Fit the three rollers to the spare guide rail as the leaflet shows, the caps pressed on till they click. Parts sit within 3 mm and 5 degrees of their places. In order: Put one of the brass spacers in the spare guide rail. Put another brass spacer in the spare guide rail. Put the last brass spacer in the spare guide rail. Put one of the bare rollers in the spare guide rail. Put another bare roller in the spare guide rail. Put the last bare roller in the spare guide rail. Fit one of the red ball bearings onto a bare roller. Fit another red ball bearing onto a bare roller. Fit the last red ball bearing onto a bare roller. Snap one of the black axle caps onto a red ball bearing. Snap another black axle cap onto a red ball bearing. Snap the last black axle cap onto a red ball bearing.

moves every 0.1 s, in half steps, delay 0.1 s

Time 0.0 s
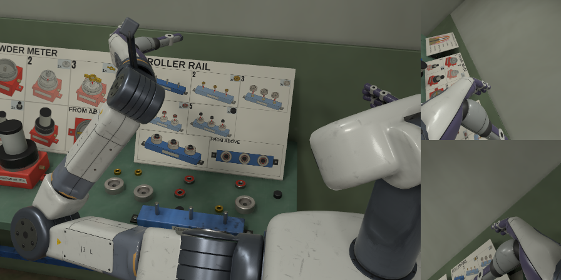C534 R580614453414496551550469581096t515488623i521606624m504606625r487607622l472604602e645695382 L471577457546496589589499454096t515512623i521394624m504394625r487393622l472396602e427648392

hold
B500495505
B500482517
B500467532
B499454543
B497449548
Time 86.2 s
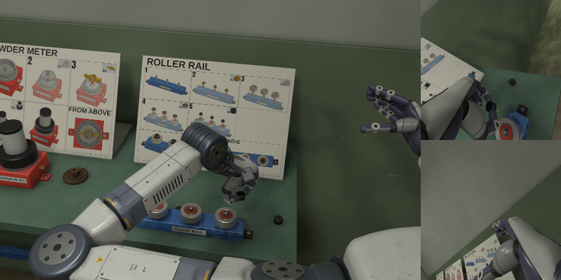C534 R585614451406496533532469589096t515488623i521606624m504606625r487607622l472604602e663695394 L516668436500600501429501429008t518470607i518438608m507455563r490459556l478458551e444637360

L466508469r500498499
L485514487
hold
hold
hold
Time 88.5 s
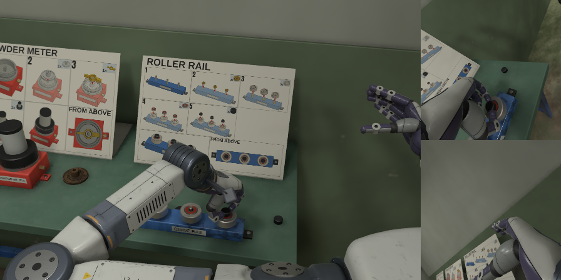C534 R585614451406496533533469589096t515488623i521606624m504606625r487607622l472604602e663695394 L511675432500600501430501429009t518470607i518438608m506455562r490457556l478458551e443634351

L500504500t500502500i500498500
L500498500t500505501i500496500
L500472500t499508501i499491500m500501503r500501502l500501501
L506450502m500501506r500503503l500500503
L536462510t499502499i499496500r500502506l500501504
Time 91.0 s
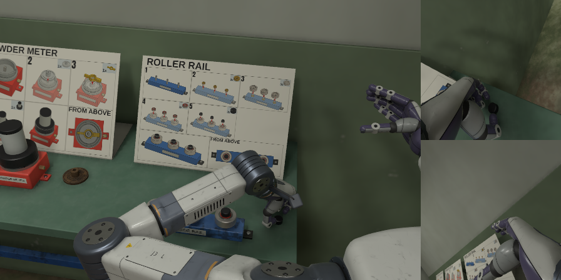C534 R585614451406496533532469589096t515488623i521606624m504606625r487607622l472604602e663695395 L544689441500600500431500428019t516477607i517429608m506456574r490460566l479461560e456652382

L500510500
L500504500
hold
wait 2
Lt501495500i501505500
hold
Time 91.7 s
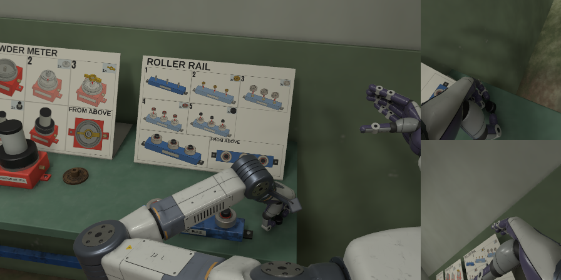C534 R585614451406496533532469589096t515488623i521606624m504606625r487607622l472604602e663695395 L544690441500600500431500428016t517475607i517432608m506456574r490460566l479461560e456653382

Li501505500
Li500505500
Lt500499500i500505500
Lt500498500i500505500
Lt500500499i501502499
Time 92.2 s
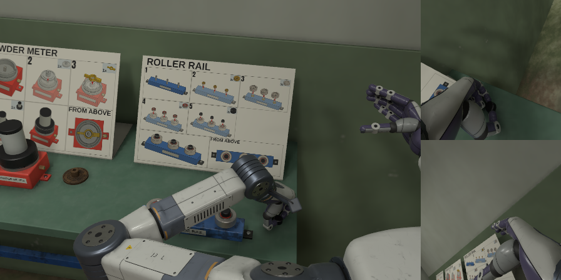C534 R585614451406496533532469589096t515488623i521606624m504606625r487607622l472604602e663695395 L544690441500600500431500428010t517472607i518438608m507456574r490460566l479461560e456653382

Lt500494497i501507496m500500498r500500498l500500498
Lt501488494i502511493m500500497r500500497l501500497
Lt501486494i502512493m500500497
L500494500t502486494i503515493m500500497r500500497l501499497
L500484500500502500500t502486494m500500497r500500497
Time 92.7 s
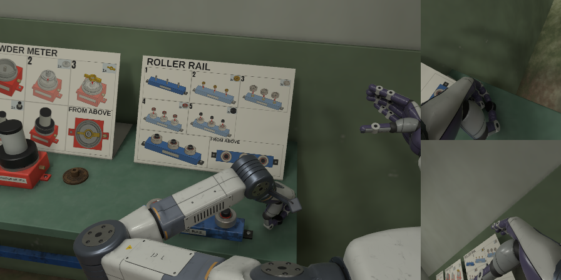C534 R585614451406496533532469589096t515488623i521606624m504606625r487607622l472604602e663695395 L544689441500600500431500428008t518470607i519438608m507456570r490460562l479460556e456652382

L494466500500504500500i503515492m500500497l500500498
L484450497500506500500m500500497r500500497l500500498
L465438494500510500500
L441434492500514500500t501486492m500500497r500499497l500499498
L421438491500516500500
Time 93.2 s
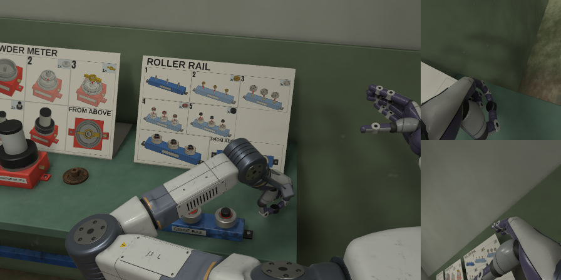C534 R585614451406496533532469589096t515488623i521606624m504606625r487607622l472604602e663695395 L536676440500600500426500433007t518470607i521439609m507456566r490460558l479460553e452646378

L410448489500518500500t502486493i500515491m500500497l500499498
L404456490500520500500m500499498r499499499
L401464487500522500500
L401476487497522500500
L398484487497520500500r500499499l500499499
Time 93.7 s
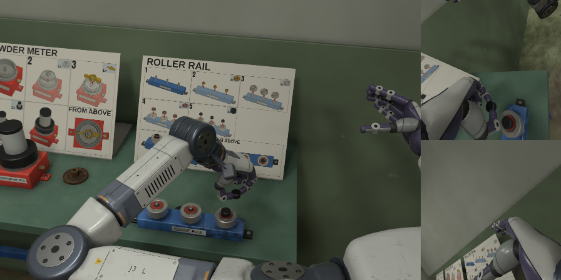C534 R585614451406496533532469589096t515488623i521606624m504606625r487607622l472604602e663695395 L509665437500600500414500449008t518470607i518438609m507455563r490458557l478459551e445637361

L403496488500516500500
L410508489500514500500
L432520490499510502500
L465528494499506502500
L490526499
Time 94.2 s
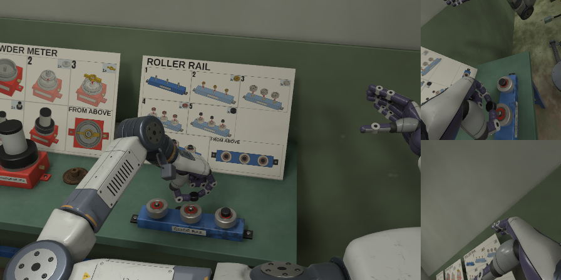C534 R585614451406496533532469589096t515488623i521606624m504606625r487607622l472604602e663695395 L492669434501600500409500458008t518470607i518438609m507455563r490458556l478458551e443634351

L499514502
hold
hold
hold
L499508502
L499516502
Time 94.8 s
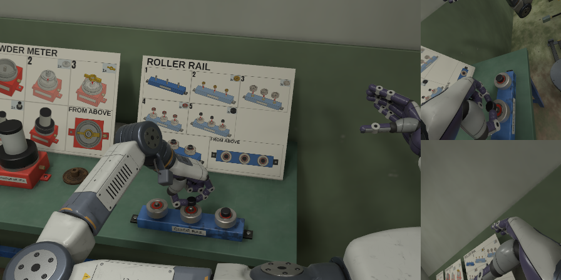C534 R585614451406496533532469589096t515488623i521606624m504606625r487607622l472604602e663695395 L491670435500600500409500458008t518470607i518438609m507455563r490458556l478458551e443634351

L499518502
L499514502
L500512500
L500510500
L500510500
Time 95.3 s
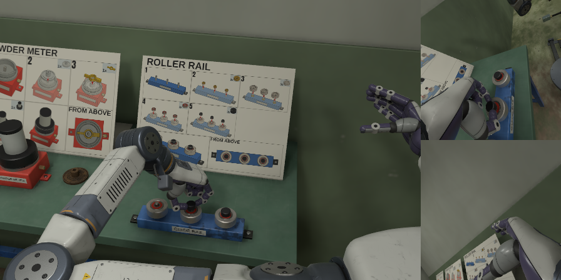C534 R585614451406496533532469589096t515488623i521606624m504606625r487607622l472604602e663695395 L491674435500600500409500458008t518470607i518438609m507455563r490458556l478458551e443634351

L500510500
L500510500
L500512500500502500500
L500514500
L500514500
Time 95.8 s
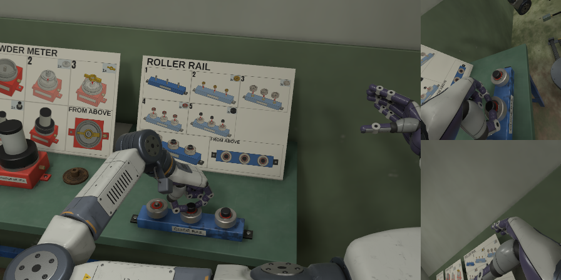C534 R585614451406496533532469589096t515488623i521606624m504606625r487607622l472604602e663695395 L491675435500600500409500458008t518470607i518438608m507455563r490458556l478458551e443635351

L500514500
L502516501
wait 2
L500510500t500493497i501508497
L500504500t500500501i500501500
L502502501t500502500i500498500
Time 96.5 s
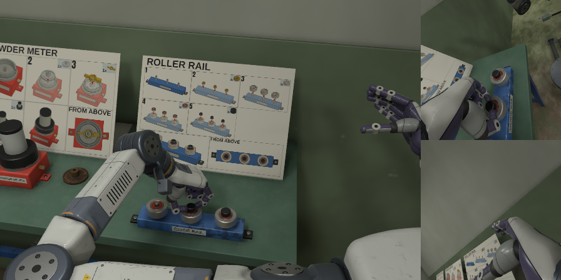C534 R585614451406496533533469589096t515488623i521606624m504606625r487607622l472604602e663695394 L491675435500600500409500458009t518470607i518438608m507455563r490458556l478458551e443635351

L502496501t500505500i500496500
L502472501497504500500t499507499i499491499m500501503r500501502l500501501
L498448506496508499500t498507500m500501507r500503503l501503503e504498527
L490442518490516497500t499503500i499496500m500502507r500502506l500502504e510508553
L480454530484524497500m500500506r500501504l501501506e520518582
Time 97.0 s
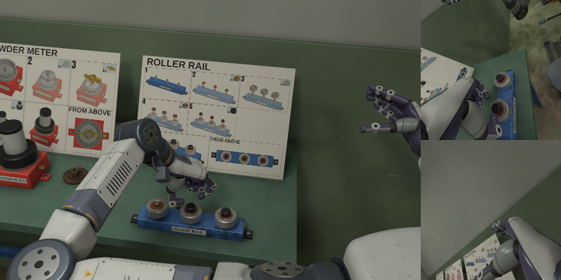C534 R585614451406496533533469589096t515488623i521606624m504606625r487607622l472604602e663695395 L490667436501600496407500464021t517478606i517429607m507457569r490460559l478460553e444635357

L475484542481530497500t500499500m500500505r500500503e528522597
L474514546481530497500t500499500r500500502l501501504
L478538539480530496500r500500502l500500502
L484552528481528497500r500500502
L490564518484524497500r500500502l500500501
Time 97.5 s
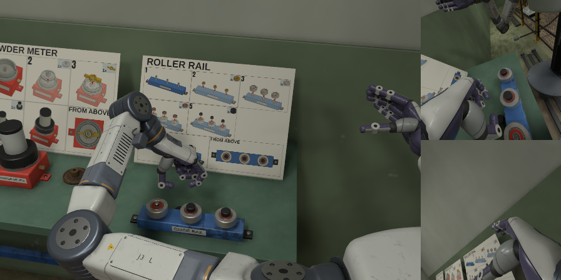C534 R585614451406496533533469589096t515488623i521606624m504606625r487607622l472604602e662695395 L484672446501598478400500492019t517477606i517429608m507457574r490460564l478461559e452641379

L494568510488520498500r500500502
L496556505493512499500
L499538502
L500518500
L500506500
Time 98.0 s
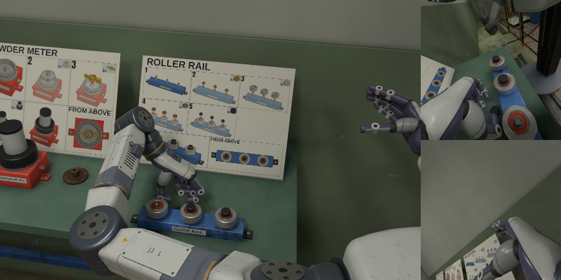C534 R585614451406496533532469589096t515488623i521606624m504606625r487607622l472604602e662695395 L484683447501596473400501499019t517477606i517429608m507457574r490460566l478461560e456646383

hold
hold
L501514498
L501528496
L501532496
L501526498
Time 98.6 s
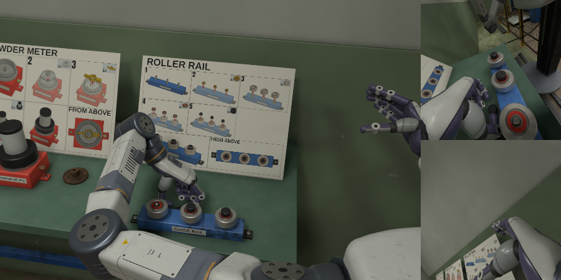C534 R585614451406496533532469589096t515488623i521606624m504606625r487607622l472604602e663695395 L484687446501596473400500499019t517477606i517429608m507457574r490460566l478461560e456648383

L500516500
L500510500
hold
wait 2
Lt500495500i500505500
hold
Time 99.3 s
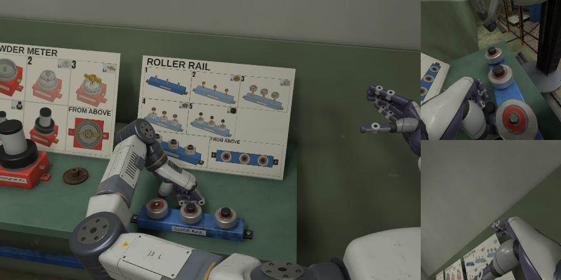C534 R585614451406496533532469589096t515488623i521606624m504606625r487607622l472604602e663695395 L484690446501596473400500499019t517477606i517430608m507457574r490460566l478461560e456648382

Li500505500
Li500505500
Lt500499500i500505500
Lt501498500i501505500
Lt500501500i500501500
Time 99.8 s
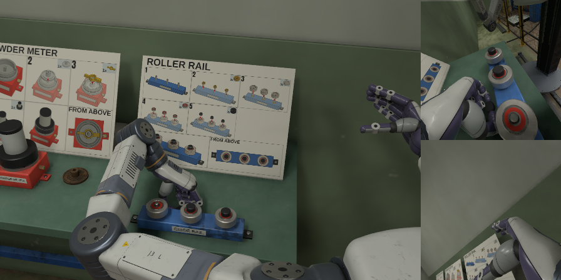C534 R585614451406496533532469589096t515488623i521606624m504606625r487607622l472604602e663695395 L484689446501596473400500499010t517472607i518437608m507457574r490460566l478461560e456648382

Lt500497498i501504497m500500499r500499499l501500499
Lt500493496i501507495m500500497r500500497l501500497
Lt501490496i502510495
L500494500m500500497r500500497l501500497
L500484500m500500497r500500497l501500497
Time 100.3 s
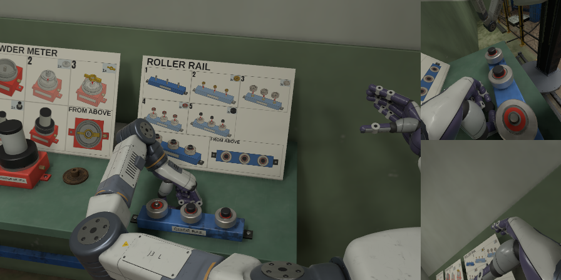C534 R585614451406496533532469589096t515488623i521606624m504606625r487607622l472604602e663695395 L484689446501596473400500499008t518470606i518438608m507456571r490460563l479461557e456648382

L500464500t500494498i501508497m500500497
L500440500m500500497r500500497l500500498e496474505
L497426497499490502500m500500497r500499497l500500498
L492422494500476500500t500494497m500500497
L486426488500466500500
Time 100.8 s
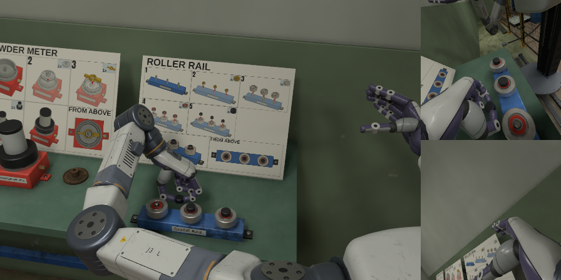C534 R585614451406496533533469589096t515488623i521606624m504606625r487607622l472604602e663695394 L483674446502596473400500491008t518470607i518438609m507456566r490460558l479461553e453643381

L479434485500462500500m500499497r500499498l500499499
L471448478500462500500
L465460473500462500500
L462484471500462500500r499499499l500499499
L462516471500464500500
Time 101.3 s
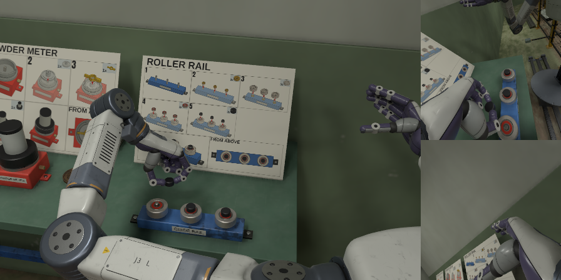C534 R585614451406496533532469589096t515488623i521606624m504606625r487607622l472604602e663695394 L477661441510596476408499461009t518470607i518438609m507455563r490459556l479460552e446637366

L471536478501472498500
L485540490501482498500
L496530499500492500500
L500514500
L500504500500500500500
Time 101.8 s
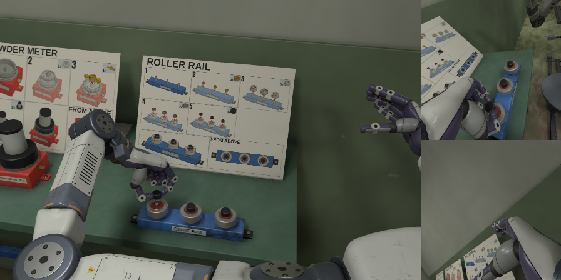C534 R585614451406496533532469589096t515488623i521606624m504606625r487607622l472604602e663695394 L472669437514596478417500444009t518470607i518438609m507455563r490458556l478459551e444636357

hold
hold
L500508500
L500516500
L500518500
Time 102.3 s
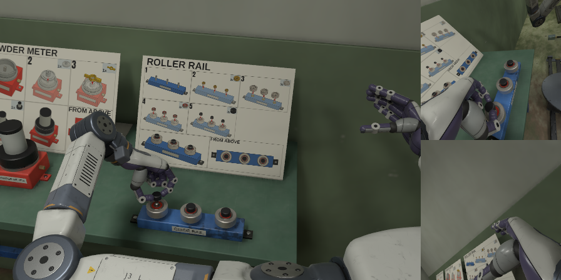C534 R585614451406496533532469589096t515488623i521606624m504606625r487607622l472604602e663695395 L472671437515596478417500444009t518470607i518438609m507455563r490458556l478459551e444636357

L500516500
L500512500
L500510500
L500510500
L500512500t499494497i502509495r500499500l500499500
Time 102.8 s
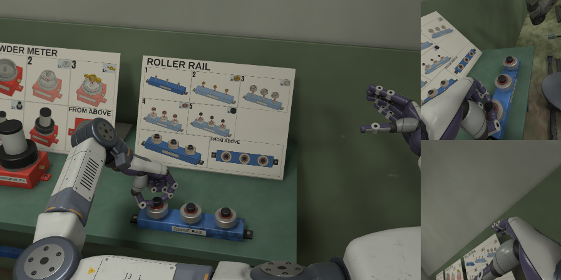C534 R585614451406496533532469589096t515488623i521606624m504606625r487607622l472604602e663695395 L472674437515597478417500444009t518470607i518438609m507455563r490458556l478459551e444637356

L500514500t499492496i502511494
L500510500
L500512500t499490495i502512494
L500514500t500488495i503514493
L500514500t500487494i503515492
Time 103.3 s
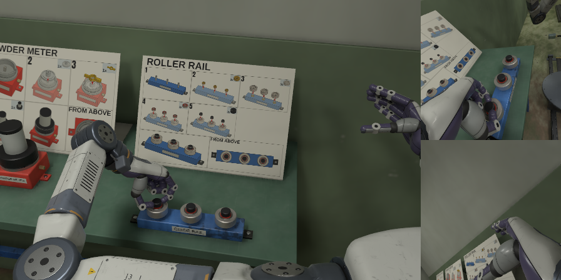C534 R585614451406496533533469589096t515488623i521606624m504606625r487607622l472604602e663695394 L472675437515597479417500444009t518470607i518438608m507455563r490457556l478458551e444637356

L500514500t500486493i503516492
L502514501
hold
hold
hold
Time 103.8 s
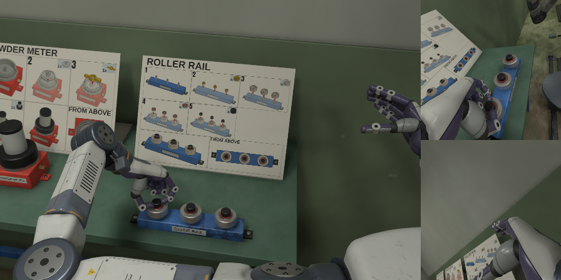C534 R585614451406496533532469589096t515488623i521606624m504606625r487607622l472604602e663695394 L472675437515597479417500444008t518470606i521438608m507455563r490457556l478458551e444637356

L503506500t500493497i500508496
L503502500t500501500i500501500
L503500500t500503500i500498500
L503494500t500505501i500496500
L502468501t499510501i499488500m500501503r500501502l500501501
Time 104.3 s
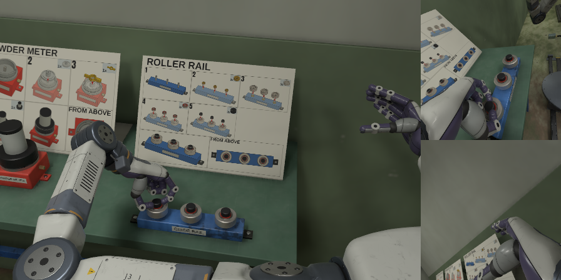C534 R585614451406496533533469589096t515488623i521606624m504606625r487607622l472604602e663695395 L472675437515596478417500444010t518472606i521437608m507455563r490457556l478458551e444637356

L500438500503496500500t497515507i497479509m500500506r500503503l501502505
L501422496511488496500t496514507i495482508m500500506r500502506l500501503
L502420488519480493500t497509506m500500506r500501504l501502504
L504428483524476494500t499505503m500501505l501502503
L505436481525474492500i499500500m499501504r500500502l501501503
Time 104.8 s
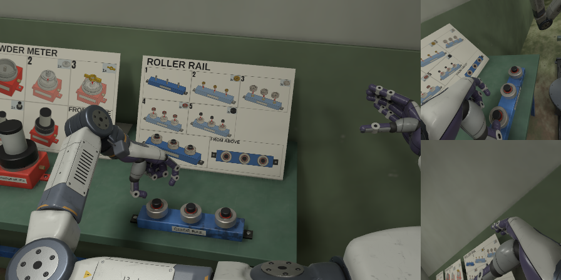C534 R585614451406496533532469589096t515488623i521606624m504606625r487607622l472604602e663695395 L473657436520598492425510435039t515490614i516415616m507456572r490460562l479461556e442631347

L507446480525474492500t500501501r500500502
L508452478525474492500r500500502l500500502e503456413
L511458475525476492500r500500502e511456412
L512458473526476491500r500500502e516460409
L512462471525474492500
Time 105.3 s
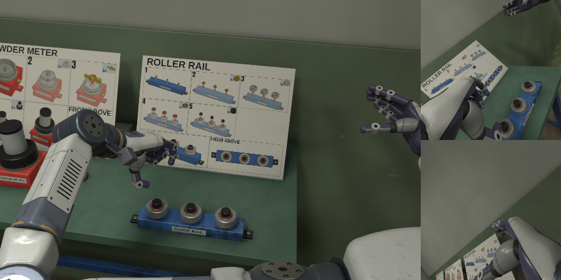C534 R585614451406496533532469589096t515488623i521606624m504606625r487607622l472604602e663695395 L475645431524596517440528425039t515491615i515416616m506457574r490460565l478461559e444619325

L513464469525474492500r500500501
L516468469525474492500
L516470469526476494500
L517472467526476494500
L516474469525476492500
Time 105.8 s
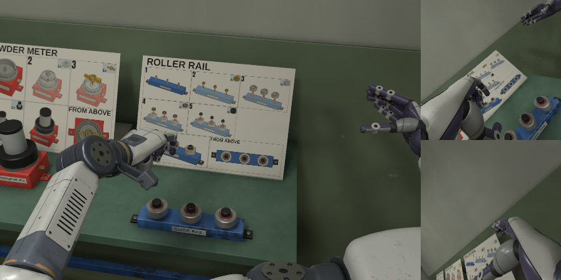C534 R585614451406496533532469589096t515488623i521606624m504606625r487607622l472604602e663695395 L479636424523587544461550422039t515491615i515416616m506457574r490460566l478461559e453613302

L511484481515484494500
hold
hold
L499502502
hold
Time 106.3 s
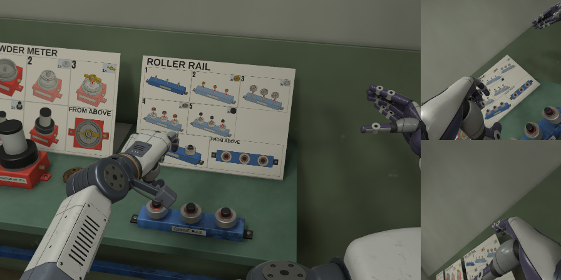C534 R585614451406496533532469589096t515488623i521606624m504606625r487607622l472604602e663695395 L481633421521582554470558424039t515491615i515416616m506457574r490460566l478461559e456613297

hold
hold
hold
hold
hold
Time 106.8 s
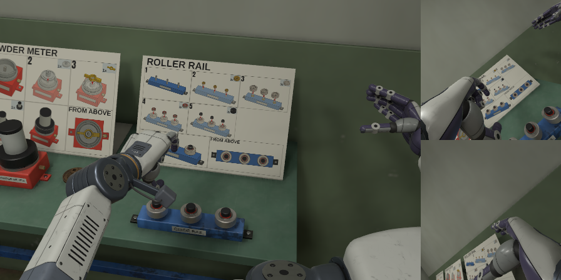C534 R585614451406496533532469589096t515488623i521606624m504606625r487607622l472604602e663695395 L481633421521582554470557424039t515491615i515416616m506457574r490460566l478461559e456613297

hold
hold
hold
hold
hold
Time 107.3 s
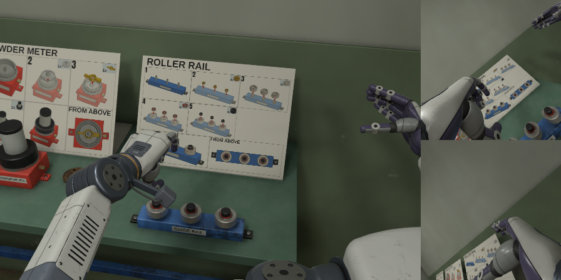C534 R585614451406496533532469589096t515488623i521606624m504606625r487607622l472604602e663695395 L481633421521582554470557424039t515491615i515416616m506457574r490460566l478461559e456613297

hold
hold
hold
hold
hold
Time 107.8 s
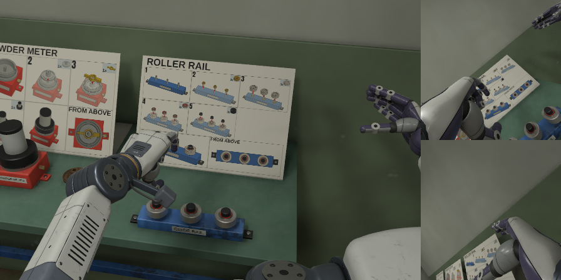C534 R585614451406496533532469589096t515488623i521606624m504606625r487607622l472604602e663695395 L481633421521582554470557424039t515491615i515416616m506457574r490460566l478461559e456613297

done
